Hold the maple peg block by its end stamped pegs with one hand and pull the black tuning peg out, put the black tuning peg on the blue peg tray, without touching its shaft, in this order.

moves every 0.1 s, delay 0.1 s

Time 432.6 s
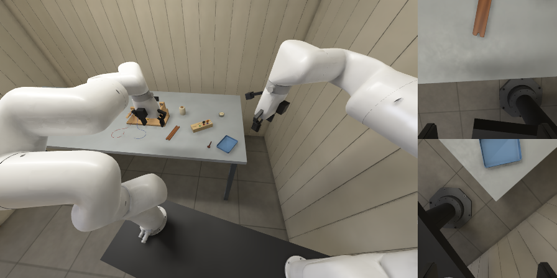C547 R555597360496600501575502566089e587552259 L429619385503600503599497486089e444553278

hold
R496502504500505501500 L504502505501503499500
R491506511500513502500 L509506513502507496500
R485511518500521504500 L515511521503511494500
R481513522500526505500 L518514527505514493500
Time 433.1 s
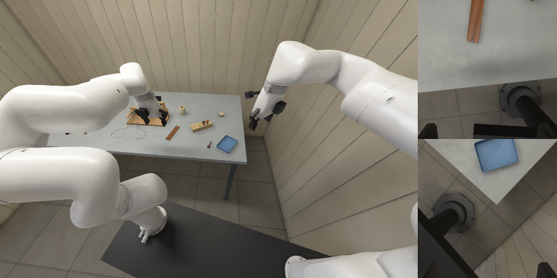C547 R552598364494600502583504556089e586552261 L431620389507600505598494479089e443552280

R478513524501529506500 L523515530507516492500
R477516526500531507500 L524517533508517491500
R477516526499532508500 L524518534509518491500
R478516527498532508489 L524519534510518491495
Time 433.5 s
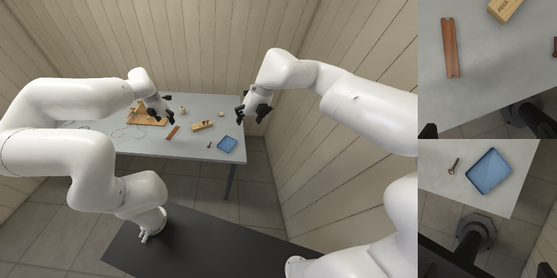C547 R543604374487599505598512516089e584554269 L441627402520597511589486456089e438551289

R477515527498532508500 L524520532511517491500
R477516527497532508479 L525520533511517492494
R479517527497532509500 L525521532512517492500
R478517527496531509485 L525522532513516492500
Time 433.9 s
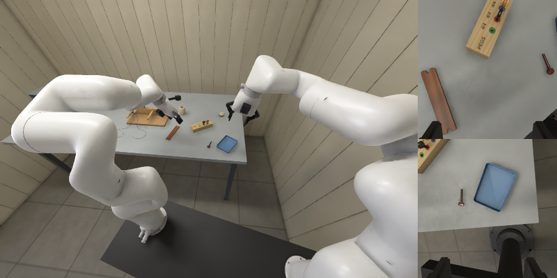C547 R533611385479597509592523469066e581559278 L451635416535592517572485432083e434551301

R477517526495531509500 L523524529513515493500
R477517526495531510486 L522524527513515493500
R478518525494531510500 L520525522513513494500
R479518526494531510485 L515524518512511495500
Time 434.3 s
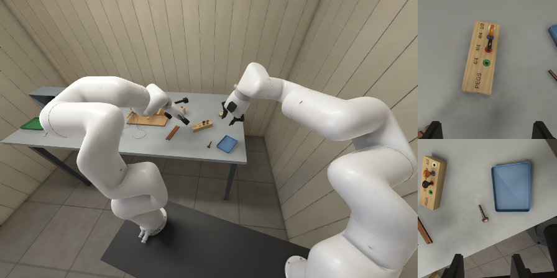C547 R523618396471595513565530430044e578564286 L461645428549584523553492416083e432554315

R478519525493530511500 L513522512509508496500
R478519525493530511492 L509521508506505498500
R479520525492530511500 L506515505503502499500
R477520523491529512500
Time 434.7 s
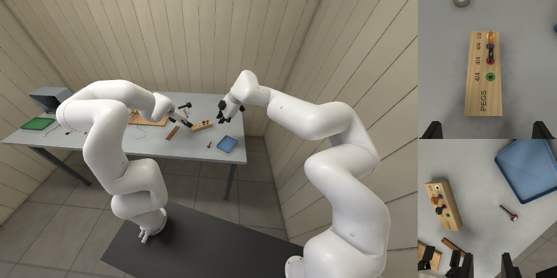C547 R514626407463591517523527406028e573572294 L465655433555579526544499410083e430557324

R479522523490529512500
R481523523490529512500 L499499500501500500500
R481523520490526511500
R485521516491523510500
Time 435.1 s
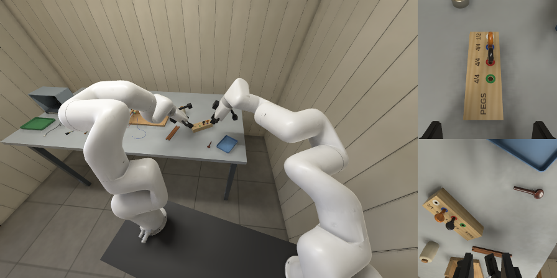C547 R505636416456588520478511403028e568583302 L466655433555579527544500410083e430558325

R489521512494517508500 L501500500
R490521507497510505500
R493516504499504502500
R497507502
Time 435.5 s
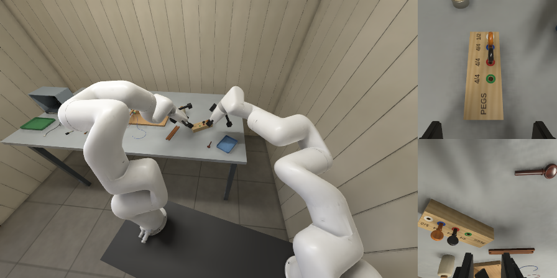C547 R500645420453585523457500410028e566591306 L466655433555579527544500410083e430558325

hold
R500499500
hold
R500502501 L502507503
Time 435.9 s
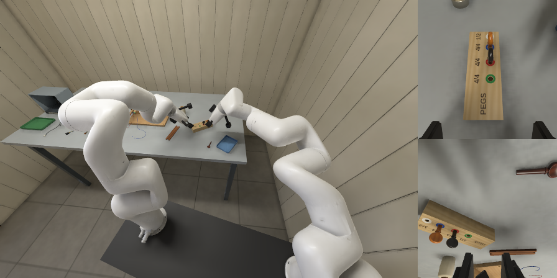C547 R500645421452585523457500410028e565592306 L466655433555579527544500410083e430558325

R500503501 L507519507
R499506502 L512528509
R499506502 L513528509
R498506501 L511524508e496512519
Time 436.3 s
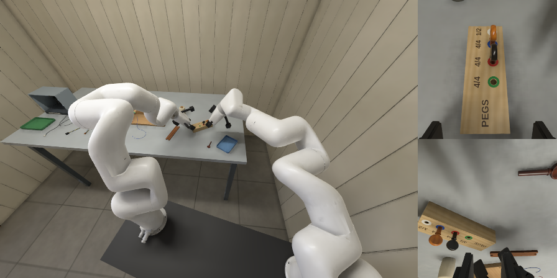C547 R499647421452585523457501410028e565593307 L469664436555579527543500410083e429561331

R499505501 L510520505
R499503501 L506512503
R500502501
L500501500
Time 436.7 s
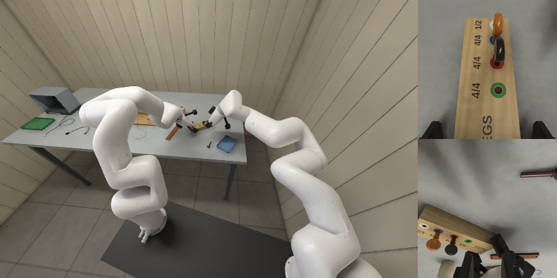C547 R499649422452585523457500410028e565595308 L473671438556579527543500410083e428565337

R500500500 L499500500500499500460
L500500500500499500460
L500500500500500500460
L500500500500501500468
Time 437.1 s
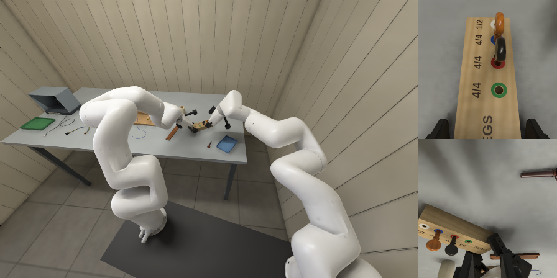C547 R499649422452585523457501410028e565595308 L473671438555579527544500410064e428565337

hold
hold
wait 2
R500501500 L503500497500507501500
R500502500 L507500494499514503500
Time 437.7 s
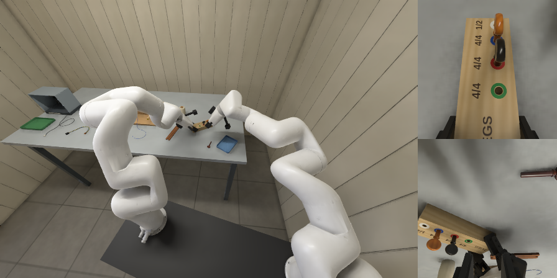C547 R499649422452585523457501410028e565595308 L473671438556579527544500410055e428565337

R500503500 L508501492499518503500
R500503500 L509501490499520503500
R500504500 L508501490499520502500
R500504500 L509501491499520501500
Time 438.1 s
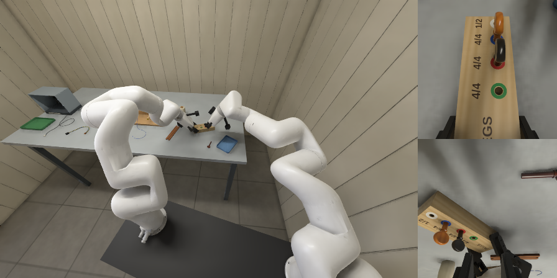C547 R499650422452585523457501410028e565595308 L476671435558580513521500402055e428566339

R500503500 L509501492499519500500
R500503500 L508501491499519499500
R500503500 L508500491500519498500
R500503500 L508500492499517497500
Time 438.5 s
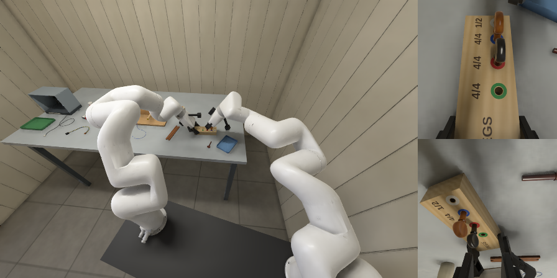C547 R499651422452585523457501410028e564595308 L479671431559581496493500400055e427570343

L506500496499510497500
hold
hold
hold
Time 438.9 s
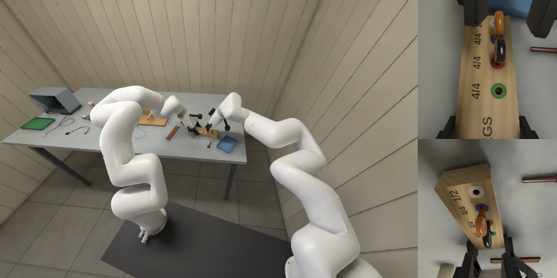C547 R499652422452585523457500410028e564595308 L481671429559579486477500403055e427572346

R499505501 L501503500500500500500
R497510502500499500500 L501504500500500501500
R496515501 L500505500
R497513502
R497510502500500501500
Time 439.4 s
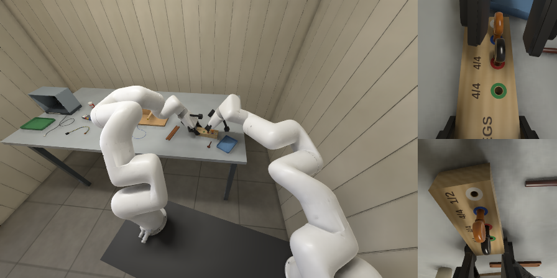C547 R498656422452585522458500409028e564598309 L481671429559580486476500403055e427572346

R497510501
R499507501
hold
hold
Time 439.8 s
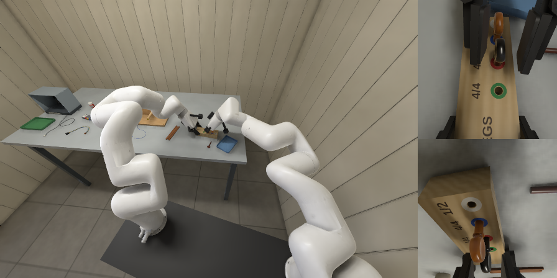C547 R497660423452585522458500409028e563601310 L481671429559580486476500403055e427572346

R500500500500500500472
hold
hold
hold
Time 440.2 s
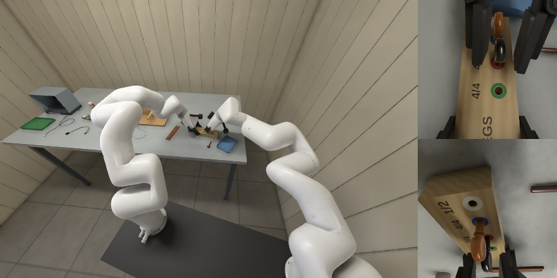C547 R497659423452585522458500409017e563601310 L481671429559580486476500403055e427572346

L500504500500500500500
hold
hold
hold
R499499500500507500500
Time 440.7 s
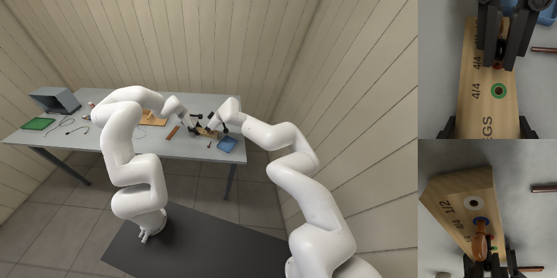C547 R497659423452585522458500409007e563601310 L481671429559580486476500403055e427572346

R500498501500515500500
R500496500500519500500
R500495500500520500500
R500493501500519500500
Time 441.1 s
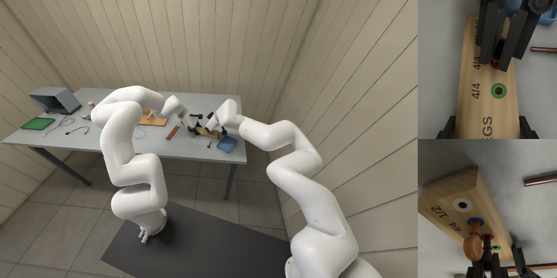C547 R497659423457585532440500420007e561596307 L481671429559580485475500403055e427572346

R499490501500518500500
R500485501501513500500
R499480500501508500500
R499474501
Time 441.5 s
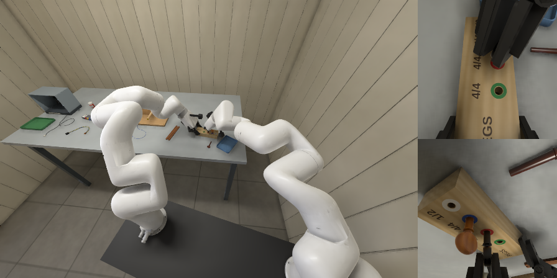C547 R497656423466585540424500435006e557592302 L482671429559579485475500403055e427573346

R499472500
R501475500
R501478500
R501487500
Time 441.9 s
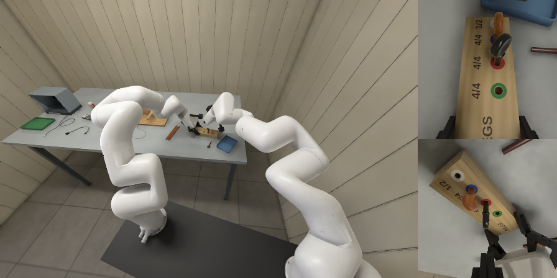C547 R497645423466585541423500436000e557589300 L482671429559579485476500403055e427573346

hold
R500502500
hold
hold
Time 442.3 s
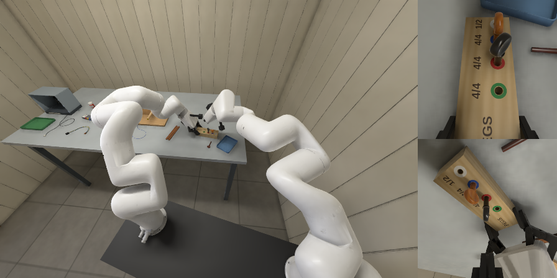C547 R497643423466585541423500436000e557588300 L482671429559579485476500403055e427573346

hold
L500500500500500500500
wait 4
R500502500500500500528 L500502500
R500506500 L500503500500500501500
